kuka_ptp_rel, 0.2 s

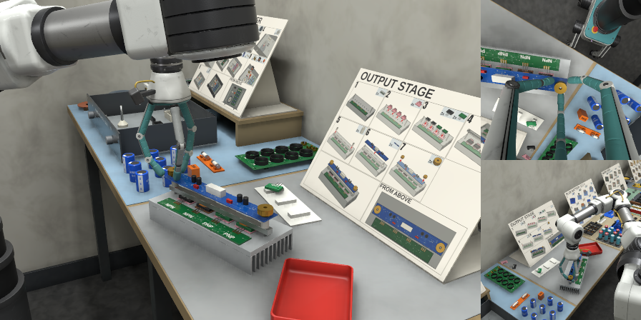R joints 120 65 -112 132 -84 83 167, 359 -208 875, 0 0 -100, 21 98 0, 33, tips 0 -22 199, 20 12 199, -20 12 199. Torso joints 257. Base. Camera -59 -1003 1246, 55 75 -36, 80 -59 0

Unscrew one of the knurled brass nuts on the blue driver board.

PTP_REL {A1 0.01, A2 -0.04, A3 0.10, A4 -0.03, A5 0.08, A6 0.06, A7 0.01}
GRIP(35.0)
SET_thumb({thumb_x 0.0, thumb_y -1.2, thumb_z 0.2})
